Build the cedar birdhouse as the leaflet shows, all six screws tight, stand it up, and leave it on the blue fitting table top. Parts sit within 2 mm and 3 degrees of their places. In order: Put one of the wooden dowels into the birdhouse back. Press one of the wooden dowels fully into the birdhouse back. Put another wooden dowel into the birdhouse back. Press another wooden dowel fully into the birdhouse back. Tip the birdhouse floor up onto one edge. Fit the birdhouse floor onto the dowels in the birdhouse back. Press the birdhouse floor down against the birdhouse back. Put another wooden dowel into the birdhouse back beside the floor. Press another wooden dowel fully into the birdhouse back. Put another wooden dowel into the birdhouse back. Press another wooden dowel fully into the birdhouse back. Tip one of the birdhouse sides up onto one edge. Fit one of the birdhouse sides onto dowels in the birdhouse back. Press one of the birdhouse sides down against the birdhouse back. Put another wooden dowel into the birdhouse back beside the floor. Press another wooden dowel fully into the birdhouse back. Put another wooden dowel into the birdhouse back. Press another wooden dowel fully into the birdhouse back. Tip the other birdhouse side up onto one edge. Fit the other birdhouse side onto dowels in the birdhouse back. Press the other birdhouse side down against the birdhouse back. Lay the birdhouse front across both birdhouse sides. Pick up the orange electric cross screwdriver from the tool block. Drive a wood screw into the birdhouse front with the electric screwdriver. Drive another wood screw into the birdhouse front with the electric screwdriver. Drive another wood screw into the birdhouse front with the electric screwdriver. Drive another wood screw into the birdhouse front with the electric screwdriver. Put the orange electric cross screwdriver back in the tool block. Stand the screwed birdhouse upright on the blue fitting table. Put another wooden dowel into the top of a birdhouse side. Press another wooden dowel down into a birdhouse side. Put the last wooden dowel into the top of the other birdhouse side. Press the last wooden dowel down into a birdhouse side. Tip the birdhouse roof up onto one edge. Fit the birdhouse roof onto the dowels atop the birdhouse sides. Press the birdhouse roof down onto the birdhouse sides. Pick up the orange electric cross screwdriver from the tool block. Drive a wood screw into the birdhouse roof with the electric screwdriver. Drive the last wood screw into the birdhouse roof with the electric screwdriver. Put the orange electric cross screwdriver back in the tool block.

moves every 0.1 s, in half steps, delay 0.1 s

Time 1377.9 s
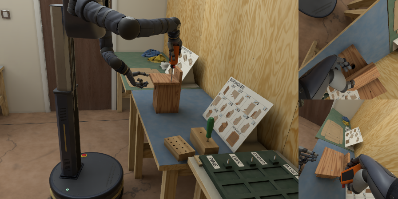C523 R540591607504600500526499597033t496520622i522564624m505573625r488577622l472588610e483542526 L506632631598501517501400500034t515478624i524429625m506429625r490460566l478460559e437607694

R531528441500540498500
R531528441500540500500
R531528439500538500500
R531528439500538500500e482500484
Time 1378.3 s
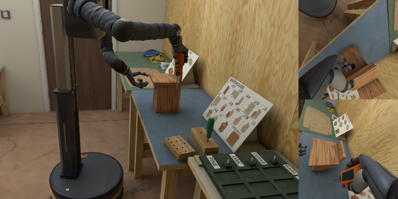C523 R547597594503600500552498585033t496520622i522564624m505573625r488577622l472588610e477543520 L506632631598501517501400500034t515478624i524429625m506429625r490460566l478460559e437607694

R531530439500540498500e484498486
R533528439500540498500
R531528439500538500500
R531526441500538500500
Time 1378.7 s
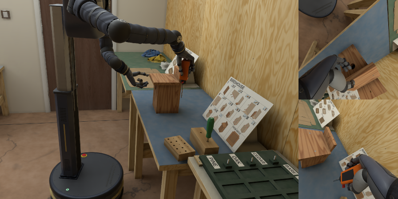C523 R554604581503600499575498567033t496520622i522564624m505573625r488577622l472588610e473544517 L506632631598501517501400500034t515478624i524429625m506429625r490460566l478460559e437607694

R531528441498540498500
R531528439498540498500t507535489i498487495m501489496r500495499
R531528439500538500500
R531528439500538500500
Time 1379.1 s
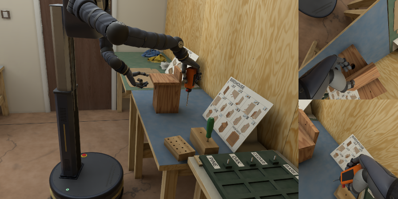C523 R562610568503600498590498543033t495521621i522564624m506572625r487577622l472588610e472546517 L506632631598501517501400500034t515478624i524429625m506429625r490460566l478460559e437607694

R533528441498540500500i499488496m499491498
R533526441498540498500
R531528441500538498500
R531528439500538500500e514510516
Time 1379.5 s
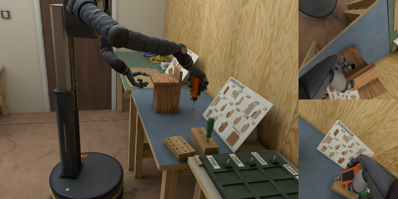C523 R569617555502600498599498515033t494521621i521564624m506572625r487577621l472588610e473549518 L506632631598501517501400500034t515478624i524429625m506429625r490460566l478460559e437607694

R531528439498538500500e520508520
R531526441498538500500
R531524445498538500500
R525520455500532498500
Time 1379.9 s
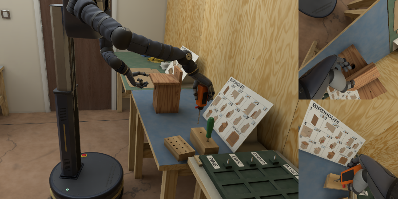C523 R575623542501600498599499487033t494521621i521564624m506572625r487577621l472588610e476552523 L506632631598501517501400500034t515478624i524429625m506429625r490460566l478460559e437607694

R519516466498524498500
R508508480498512500500m499490497
R502498494
hold
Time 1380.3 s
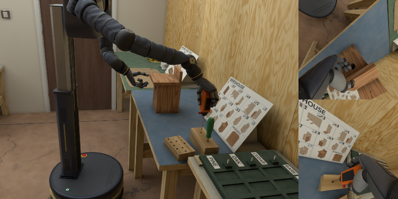C523 R579627535501600497596499473033t494521621i521564624m506572625r487577621l472588610e479554527 L506632631598501517501400500034t515478624i524429625m506429625r490460566l478460559e437607694

hold
hold
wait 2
R500504502498500500500
R500512502496500500500
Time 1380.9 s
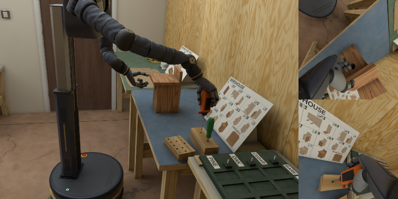C523 R579627536501600497596498473033t494521621i521564624m506572625r487577621l472588610e479554527 L506632631598501517501400500034t515478624i524429625m506429625r490460566l478460559e437607694

R500520502
R500522500
R498526500
R498532502
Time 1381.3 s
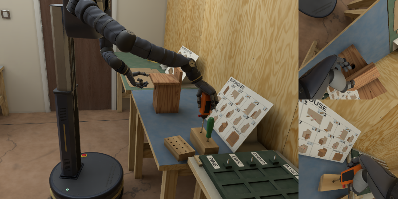C523 R579631536501600495596498473033t494521621i521564624m506572625r487577621l472588610e480556530 L506632631598501517501400500034t515478624i524429625m506429625r490460566l478460559e437607694

R498538500
R496556500
R496570498t524538490m498491498
R502566496
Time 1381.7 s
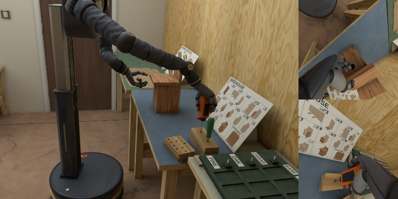C523 R578638536501600495596498473032t493520621i521563624m506572624r487577621l472588610e481559533 L505632632598500517500400500034t515478624i524429625m506429625r490460566l478460559e437607694

R504530496500502500500
R498512502t512537488i499483494 L496498502
Rt507537488i499481493m500488496
R500498504t505536488
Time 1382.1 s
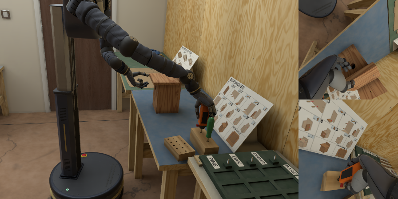C523 R579645535500600495596498472035t505520623i522568625m504573625r487575621l472588610e482563538 L506632631598501517501400500034t515478624i524429625m506429625r490460566l478460559e437607694

Rt505536488
Rt504535489
hold
Rt504535489i499482494m501488496
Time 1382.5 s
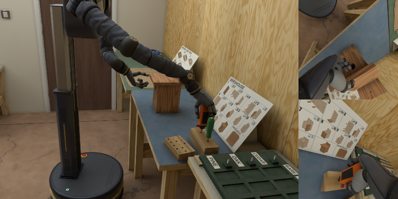C523 R579646536501600495596498472035t500520622i522567624m504573625r487576621l472588610e482564538 L506632631598501517501400500034t515478624i524429625m506429625r490460566l478460559e437607694

R500498502t503519497i499492498m500494499r501498500
Rt502500500i500501500m499500500r500499500l500501500
R498490500500498500500t503499500i500503500m499502500r500501500
R498474500t503498500i500504500m500503500r500503500l500503499
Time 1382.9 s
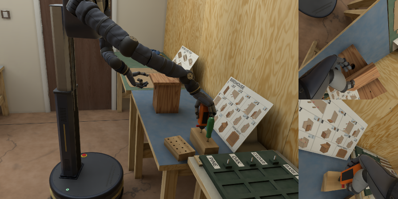C523 R579645536501600495596498472037t499518622i522567624m505574625r487576622l472588610e483564539 L506632631598501517501400500034t515478624i524429625m506429625r490460566l478460559e437607694

R500454500t501498500i500504500m500504500r500504500l500504499e495472470
R498438500t505495501i500508501m500506500r500506500l500506498
R498430500t510496502i500508501m499503500r500503500l500504499
R498430500t511498502i499506501r500499500l500501499
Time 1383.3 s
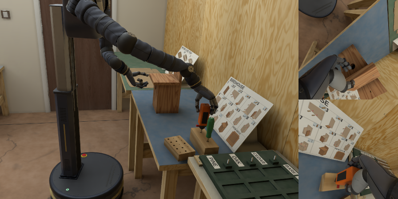C523 R579635536501600495596498473047t503514623i522574625m505579625r487582622l472593608e481559533 L506632631598501517501400500034t515478624i524429625m506429625r490460566l478460559e437607694

R500436500t508501501l500498501
R500450500t505502500l500496501
R500466502l500495502
R500484502t502501500l501494501
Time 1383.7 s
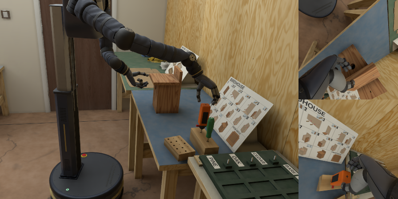C523 R579623536501600495596498473049t513514624i521578626m504579625r487580622l472590609e479553527 L506632631598501517501400500034t515478624i524429625m506429625r490460566l478460559e437607694

Rl500494500
Ri500501500l500497500
Rl500496500
Rl500497500
R498498500t500496500i500504500m500504500r500504500l500502500 L500500500498498500500t500504500i500495500m500495500
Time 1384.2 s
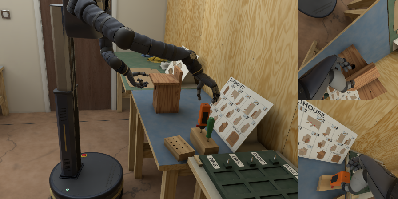C523 R579622536501600495596498473049t514515624i521579626m504579625r487580622l472583609e479552526 L506632631598501517501400500034t515478624i524429625m506429625r490460566l478460559e437607694

R498486502t500494500i500505500m500505500r500505500 L500496502492496500500t500513500i500487500m500487500
R500472502l500504500 L498492504486496498500
R500458502l500502500 L496488506478494497500m500492500
R500452504i500501500e500476488 L496488508470490499500
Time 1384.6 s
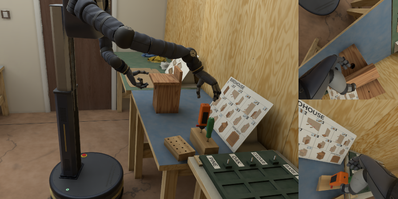C523 R579618536501600495596498473059t514510624i521583626m504584625r487584622l472586609e479551525 L506631632598501520500400507057t515489624i524417625m506417625r490460566l478460559e436607694

R500456502e498474488 L496488514468488499500
R500464502 L494488520468486499500
R500480502 L487492528470484503500
L485496536472482505500
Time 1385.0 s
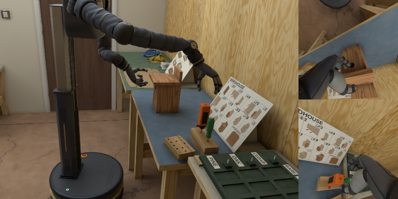C523 R579609537501600495596498473060t514509624i521584626m504584625r487585622l472587609e478547523 L505629636596507528498405530060t515491624i524416625m506416625r490460566l478460559e432608698

L483500548474480505500
L481500558476478507500
L478500570480474508500
L478500578484470508500
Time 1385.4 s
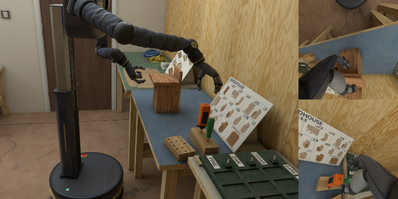C523 R579609536501600495596498473060t514509624i521584626m504584625r487585622l472587609e478546523 L501629647590519540497412548060t515491624i524416625m506416625r490460566l478460559e426607705

L478498584486470508500
L478498584490470508500
L482498572494474506500
L487498554496480504500
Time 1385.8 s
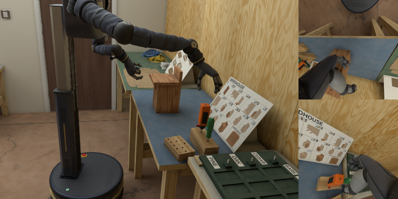C523 R579609537501600495596498473060t514509624i521584626m504584625r487585622l472587609e479546523 L496629665578528556491417554060t515491624i524416625m506416625r490460566l478460559e418604714

L493496528498488502500
L496498510
hold
hold
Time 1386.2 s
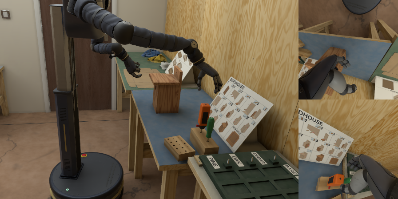C523 R579609537501600495596498473060t514509624i521584626m504584625r487585622l472587609e479546523 L494629670573530561488417555060t515491624i524416625m506416625r490460566l478460559e415602717

hold
hold
hold
hold
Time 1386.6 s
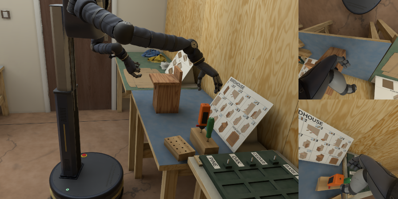C523 R579609537501600495596498473060t514509624i521584626m504584625r487585622l472587609e479546523 L494629670573530561488417555060t515491624i524416625m506416625r490460566l478460559e415602717

hold
hold
hold
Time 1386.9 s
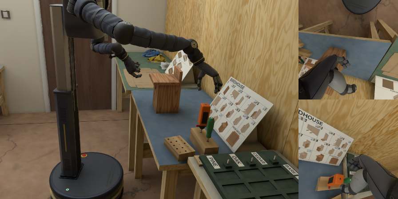C523 R579609537501600495596498473060t514509624i521584626m504584625r487585622l472587609e479546523 L494629670573530561488417555060t515491624i524416625m506416625r490460566l478460559e415602717

hold
L500500500
done
